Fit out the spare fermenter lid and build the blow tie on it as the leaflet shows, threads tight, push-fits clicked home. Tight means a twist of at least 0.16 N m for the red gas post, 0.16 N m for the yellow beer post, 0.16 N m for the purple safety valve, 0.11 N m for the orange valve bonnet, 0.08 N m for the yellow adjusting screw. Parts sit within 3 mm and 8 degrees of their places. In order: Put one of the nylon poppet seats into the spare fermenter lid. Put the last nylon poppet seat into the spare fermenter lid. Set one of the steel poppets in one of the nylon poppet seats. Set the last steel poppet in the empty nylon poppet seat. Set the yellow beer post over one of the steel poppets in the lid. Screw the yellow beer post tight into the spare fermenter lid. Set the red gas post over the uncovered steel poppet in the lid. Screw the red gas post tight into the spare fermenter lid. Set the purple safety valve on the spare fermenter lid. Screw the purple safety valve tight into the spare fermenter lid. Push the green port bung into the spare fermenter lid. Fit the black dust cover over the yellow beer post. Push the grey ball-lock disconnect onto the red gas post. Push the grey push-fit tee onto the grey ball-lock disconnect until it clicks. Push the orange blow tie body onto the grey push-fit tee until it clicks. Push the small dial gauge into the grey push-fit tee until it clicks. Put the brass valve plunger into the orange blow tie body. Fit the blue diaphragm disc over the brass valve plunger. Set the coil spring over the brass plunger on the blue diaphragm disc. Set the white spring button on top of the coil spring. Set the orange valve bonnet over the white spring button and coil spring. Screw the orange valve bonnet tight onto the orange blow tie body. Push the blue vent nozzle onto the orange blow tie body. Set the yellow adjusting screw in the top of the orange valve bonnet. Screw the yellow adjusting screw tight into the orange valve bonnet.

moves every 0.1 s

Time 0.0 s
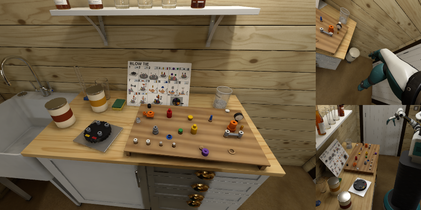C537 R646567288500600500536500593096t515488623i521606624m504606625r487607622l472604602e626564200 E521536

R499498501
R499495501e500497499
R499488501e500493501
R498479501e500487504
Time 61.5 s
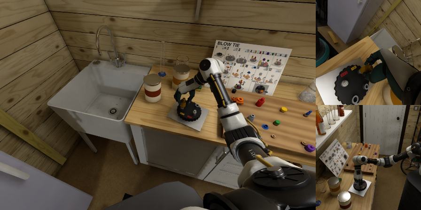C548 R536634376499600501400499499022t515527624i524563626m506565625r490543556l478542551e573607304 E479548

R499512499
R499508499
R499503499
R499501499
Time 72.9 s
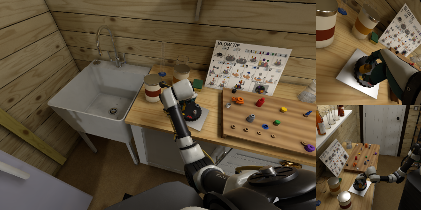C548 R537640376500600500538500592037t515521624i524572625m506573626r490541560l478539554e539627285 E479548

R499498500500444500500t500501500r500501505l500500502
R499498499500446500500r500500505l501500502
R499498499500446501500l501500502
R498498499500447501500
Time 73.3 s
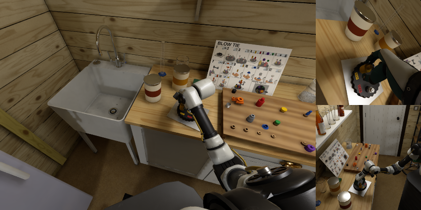C548 R537640376501600500463501593036t515521624i524572625m506573626r490540565l479540557e563625284 E479548

R499498499500447501500l500500502
R499498499500447501500
R499497500499446501500l500500502
R499497500499444501500t500504500i500495500m500495500l500499501
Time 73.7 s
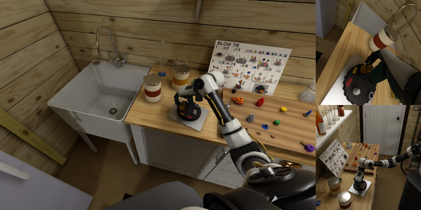C548 R536640376501600500409501542036t515522624i524572625m506572625r490540566l478540559e577614293 E479548

R499497500499444501500
R499497500500454502500t500504500i500495500m500495500
R498497499500476502500t500503500i500495500m500494500
R500498498500504500500t500503500i500495500m500494500
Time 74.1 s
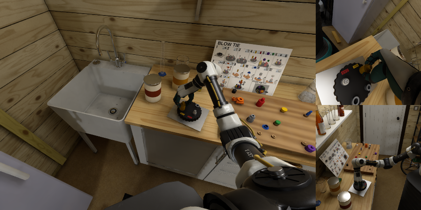C548 R536640376499600500400499493025t515525624i524565626m506565626r490540566l478539559e570608304 E479548

R500499498500530499500t499498500i500495500m500497500
R501499498500545499500t500503500i500498500m500498499
R501499498500550500500t502510498i499496498m500494497r500500498l501501499
R501499500501552500500t502516496i499493497m500491496r500500497l501501497
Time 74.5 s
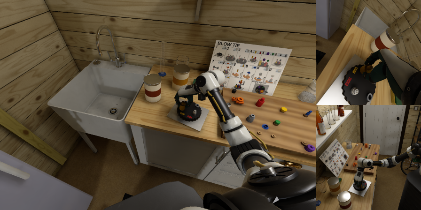C548 R536640376500600499414500552023t515527624i524565625m507566626r490540565l479539558e577613294 E479548

R500499500501552500500t501515496i498491497m499488496r500500497
R499498500501552500500r500500497l501500498
R500498500500551500500m499489496r500500497l501500498
R500498499500551499500l500500498
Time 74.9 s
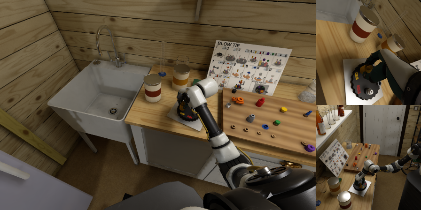C548 R536640376499600499471500596022t516528624i524564625m506565626r490540561l479540555e568623285 E479548

R500498499500551499500r500500497l500500498
R500498499500552499500
R501498499500551499500t500514496r500501497l500501498
R501498498500551498500
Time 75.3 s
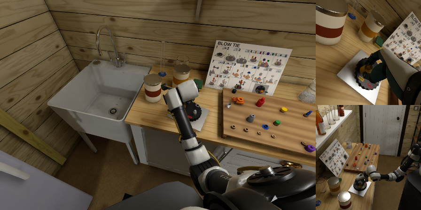C548 R537640376499600500541501591022t516527624i524564625m506565626r490541558l479540553e544628283 E479548

R501498498500551498500
R500498498500551499500t499515496r500501499l500501499
R500498498500551499500
R500498498499540499500t499507498i500496499m500495498
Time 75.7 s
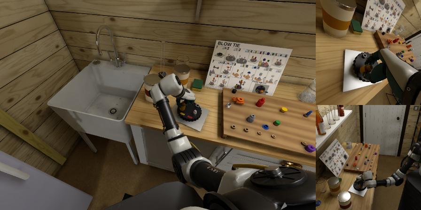C548 R537640376500600501591500542022t515527624i524564625m506565626r490542557l478541552e528623291 E479548

R500498497499520499500t501500500i500499500m500499500r500499500l500499501
R500498497500494500500t501498500i500502500m500502500
R500498497500468500500t500496500i499504500m500504500
R501498498500451500500t499494500i499507500m500507499r500499502l500500502
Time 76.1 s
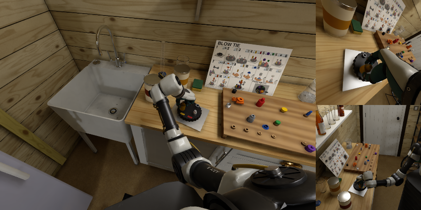C548 R537640376500600500582500558029t516524624i524568626m506569626r490541557l478540552e529623290 E479548

R501498499500445500500t499496500i500507499r500498503
R500499500500446500500i500504499m500503499r500500505l501498503
R500499500500446500500i500501500r500500504l501498503
R499498500500445500500l501499503
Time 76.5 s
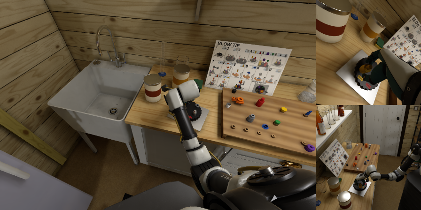C548 R537640376501600499518501598037t515521624i523573625m506573625r491540562l479539556e545628283 E479548

R499498499500445500500r500500502
R499498499500446501500i500499500r500500502l500500502
R499498499500446501500
R499498499500445501500r500500502
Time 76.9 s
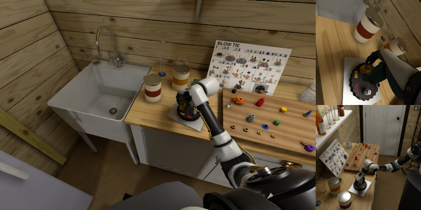C548 R536640376502600500444501583037t515521624i523572625m506573625r491540565l479539558e569622285 E479548

R499498499500446501500l500501501
R500497500500445502500
R500497500499446501500
R500497500499446501500t500504500i500495500m500496500
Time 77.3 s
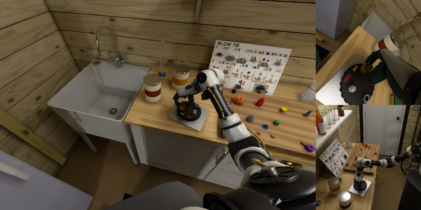C548 R536640376501600500402501521036t515521624i523572625m506573625r491540566l478539559e575612297 E479548

R498497500499445501500
R498497499500457501500t500504500i500495500m500496500
R498497499500477501500t500504500i500495500m500496500
Rt500499500i500495500m500496500
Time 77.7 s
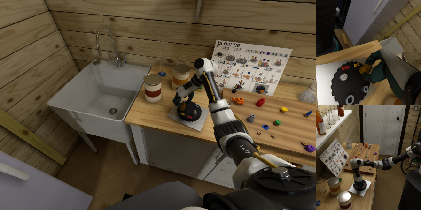C548 R536640376499600500404499472027t515525624i524566626m506567625r491540566l478539559e564606308 E479548

Ri500498500m501496500
Ri500501500m501496500
Ri500498499m500501500
Rt500507499i500495499m500498499
R500498499500504499500t500510498i499493498m499496498r500500497l501500497
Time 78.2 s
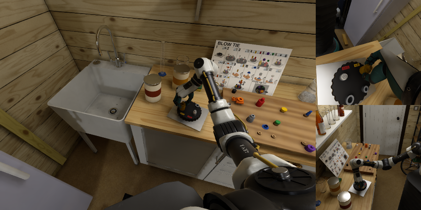C548 R536640376500600500404499472026t515524624i524565625m506565625r491540566l478539559e564606309 E479548

R500498499500522499500t500508499i499495499m500497499
R501499499501543499500t501508499i499494499m500496499r500500497
R501499498501554500500t501510498i499493498r500500497l500500498
R500499498501556500500t501511497i499492497m500494498l500500498
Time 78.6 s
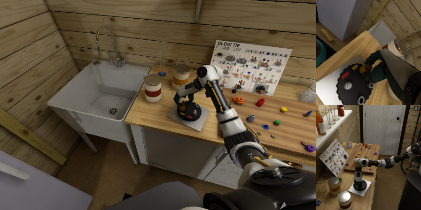C548 R537640376501600500402501521023t515527624i524565626m506565625r491540562l479540556e575611299 E479548

R500499499500556500500t502512497i498491497m499493497r499500497l500500498
R499499499500556500500t503513497i498490498m499492497r499500497l500501498
R499499499501556500500t503514496i498490497l500501498
R499499498501554500500t502514496r500501498l500501498
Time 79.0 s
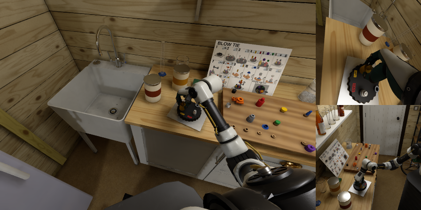C548 R536640376500600499446501584022t515527624i524564626m506564625r490539559l478540553e572620286 E479548

R500499498501554500500l500501498
R500499499500553499500
R500499499500555499500r500501499l500501499
R499499498499556499500
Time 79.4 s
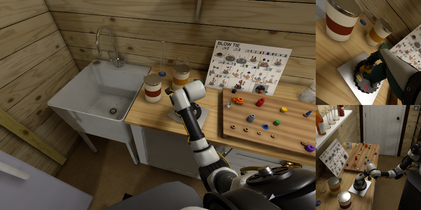C548 R537640377499600500520500598022t516527624i524564625m506564625r490541557l478542551e548628283 E479548

R499499498499556499500
R499499498499556499500t500514496r500502499
R499498498500555499500
R499498498500555499500t500512497i498491498m500494498
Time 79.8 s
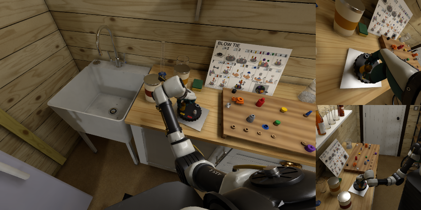C548 R537640376499600500583501555022t515527624i524564625m506564625r490542556l478542551e530624290 E479548

R499498498500538499500t500505499i499496499m500498499r500499500
R499498498500515499500t500499500i500501500m500501500
R500498498500486500500t501497500i500503500m500503500
R500499498499463501500t501496500i500504500m500504500
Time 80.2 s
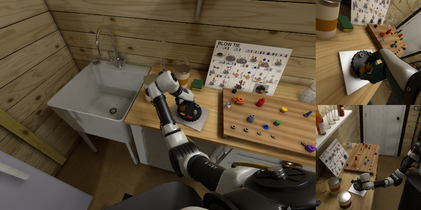C548 R537640376500600500595500532026t515525624i524567626m506566625r490542556l478542551e527621294 E479548

R500498498500451500500t500495500i500506500m500506500r500499502l501498502
R500498499500448500500t499498500r500499506l500499503
R499498500501447500500r500499505l500498506
R499498500501447500500m501501500l500499504
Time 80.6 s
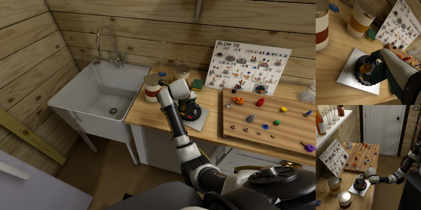C548 R537640376500600500550500586036t515522624i524572626m506572625r490540561l478540555e538627285 E479548

R499498499500448500500r500501504
R500498499500448500500r500500504l501500502
R499498499500448501500r500500502
R499498499500447501500r500500502l500500502
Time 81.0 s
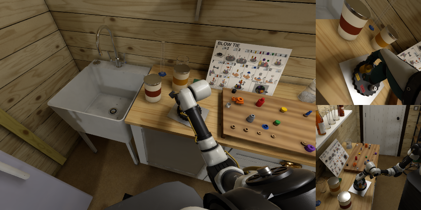C548 R537640376501600500479500598036t515522624i524572626m507572625r490540565l479539558e561626283 E479548

R499498499500448501500
R499498499500448501500l500500501
R499498500499449501500
R500498500499448501500t500503500i500496500m500497500
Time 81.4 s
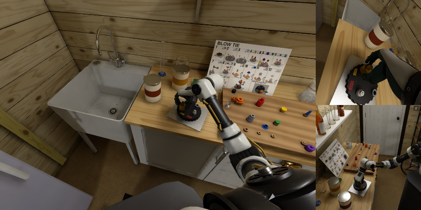C548 R536641376501600500419501558036t515522624i524572626m507572625r490541566l478539559e576616291 E479548

R500498500499447501500t500504500i500494500m500495500
R500498500500448501500i500494499
R498497499500464501500t500503500i500494499m500495500
Rt500503500i500495500m499500500
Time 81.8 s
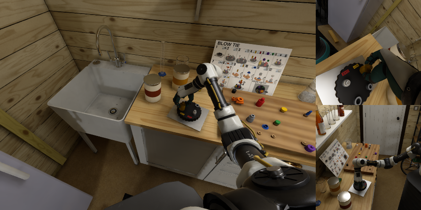C548 R536640376500600500400500495026t515525624i524566625m507567625r490541566l478539559e570609304 E479548

R500498498500513499500t500499500m500501500
R501498498500536499500t500504499i499500499m500498499
R501499498500548500500t501511497i499497498m500494498r500500497l501500498
R500499499501551500500t501517496i498494498m500491498
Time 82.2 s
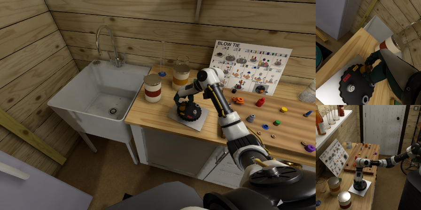C548 R536640376500600499406501533024t515527624i524565625m506567625r490541565l479539559e576612296 E479548

R499498500501551500500t501514496i499492498m500491497r500500497l501500497
R499498500501552500500t501513497r499500497
R499499500500551500500m499491497l500500498
R499498500500551500500t501511497i498493498m499492497r500500497l500500498
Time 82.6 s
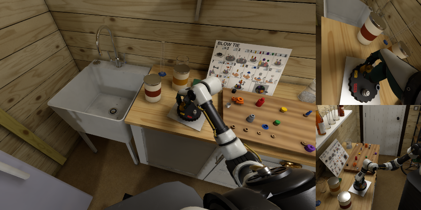C548 R536640376500600500451500587022t515528624i524565625m506566625r490540562l479540556e571621285 E479548

R500498500500551499500t501513496i498492498m499491497l500500498
R500498500500551499500r500501497l500501498
R500498499500551499500t500509498i499495499m500494498l500501498
R501498499500552499500r500501497l500501498
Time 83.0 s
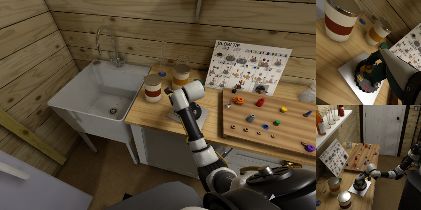C548 R536640376499600500521500598022t515528624i524564625m506566625r490541558l478540553e547628283 E479548

R501498499500551499500t500511498l500501498
R501498498500551498500t500510498r500501498
R501498498500550498500t500509498l500501499
R500498498500549499500t500508498i499496499m500495498
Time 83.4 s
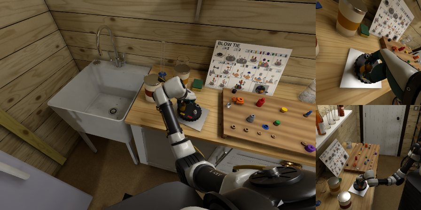C548 R537641376500600500580500559023t515528624i524565625m506566625r490542556l478542551e530624289 E479548

R500498498500534500500t500503499i500498499m500498499
R501498498500512500500t500499500i500501500m500501500r500499501l500499501
R501498498500484500500t500497500i500503500m500503500
R500498498500460500500t500496500i500505500m500505500
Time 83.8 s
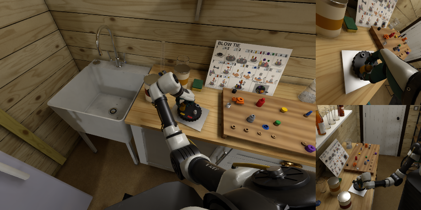C548 R537641376500600500591500541026t516526624i524566625m506567625r490541557l478541552e528622292 E479548

R500498498500446500500t499495500i500506500m500505500r500500503l500500501
R500498499500442500500r500499504l500500503
R500498500501442500500t500498500r500498504l501499503
R499498500501443500500r500499505l501497504
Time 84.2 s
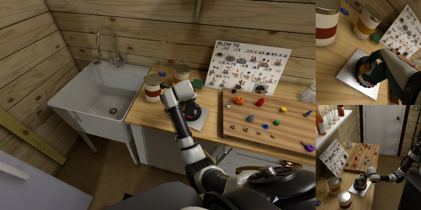C548 R537641376500600499535501594036t515521624i524572625m506572625r490540561l478541554e543628284 E479548

R498498499501445500500l501498503
R498498499500446501500r500501503l501499503
R498498499500447501500r500500502
R499498499500447501500r500500502
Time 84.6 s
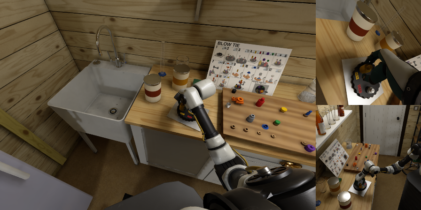C548 R536641376501600500461501592036t515521624i524572625m506572625r490540565l479538558e567623284 E479548

R499498499500446501500l500500501
R499497500500446501500
R499497500499445501500t500504500i499495500m500495500l500501501
R499497500499444501500
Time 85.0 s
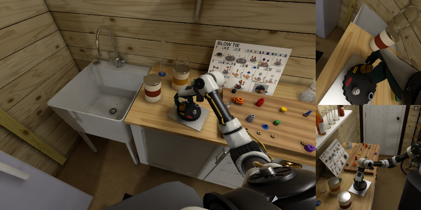C548 R536641376501600500408501539034t515522624i524571625m506571625r490540566l479539559e576613295 E479548

R498497500500449501500t500504500i500495500m500495500
R498497499500468501500t500504500i500495500m500495500
Ri500495500m500495500
Rt499499500i500495500m500495500
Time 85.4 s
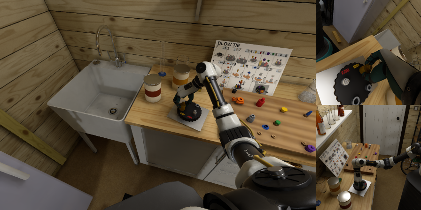C548 R536640376500600500400500492025t516525624i524565626m506565626r490540566l479539560e569609304 E479548

Rt500504499i500498499m500498499
Rt501512497i499496498m500496497r500500498l500500498
Rt501518495i499493497m500493496r500500497
R500498499500501500500i499492498m500491497l501500497
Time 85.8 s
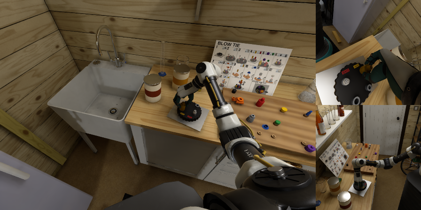C548 R536641376500600500400500492023t516527624i524564625m506565625r491540564l479539558e569609304 E479548

R500498499500516500500t502525492i498488496m500487495r500500497
R500498499500538500500t502526491i498487496r500500497l501500498
R500498498501552500500t502526491i498486496m499486494r500500497l500500498
R500499498501556500500r500500497l500500498
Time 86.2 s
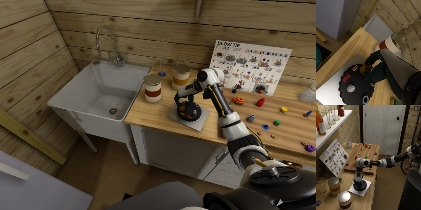C548 R536641376500600500406500535021t515528624i524564625m506565625r491540561l479539555e576612295 E479548

R499499499500556500500t504526491r500500497l500500498
R499499499500555500500i497486495m500485494l500501498
R499499499500554499500
R500499499500554499500r499501498l500501498
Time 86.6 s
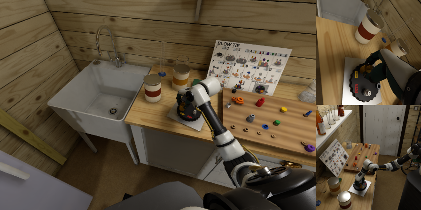C548 R536641376499600500457500590021t515528624i524564625m506565625r491540558l479540553e569622285 E479548

R500499499500555499500
R500499499500556499500
R500499499500556499500t505526491r500502499l500501499
R501498498500557499500
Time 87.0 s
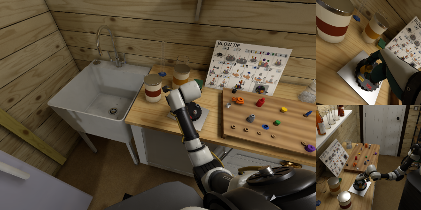C548 R536641377499600500534500594020t510529623i524562625m507566626r490541556l478541551e544628283 E479548

R501498498500545498500t511526491i497488496m499484493
R502498497500524498500
Rt517526491m498482492r499501500
Rt520526491
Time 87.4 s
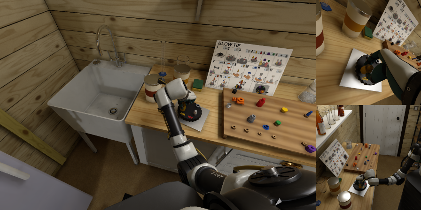C548 R537641376500600501568499574019t505530623i524561625m507566626r490542556l478542551e534626285 E479548

hold
Rt521526490
hold
Rt516520494i497492497m499486494
R502498497499498500500t506507499i499497499m500495498
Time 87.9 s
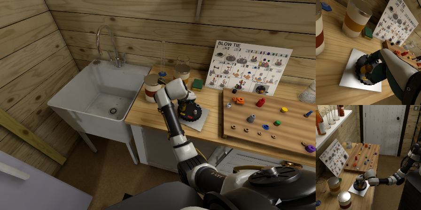C548 R536641376500600501567499574020t507529623i525562625m506567626r489543556l478542551e534626285 E479548

R502498497499495500500t499499500i500501500m500501500
R503498497499495499500t500497500i500503500m500503500
R502498497500495499500t500495500i500504500m500504500
R501498498500485500500t504492501i499508500m500506500r500499502l500498504
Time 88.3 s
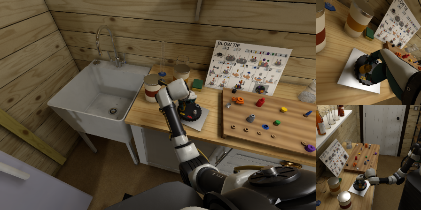C548 R537641376500600500562500579027t506526623i525566625m507570626r489543556l478542551e535627285 E479548

R499499499500472500500t509504501i498501500m500494499r501498510l501497509
R499498500500466500500t508505501i498500500m500494499
R499498499500467500500i499500500m500494499r500499506
R499497499500478500500t501500500i499500500m499500500
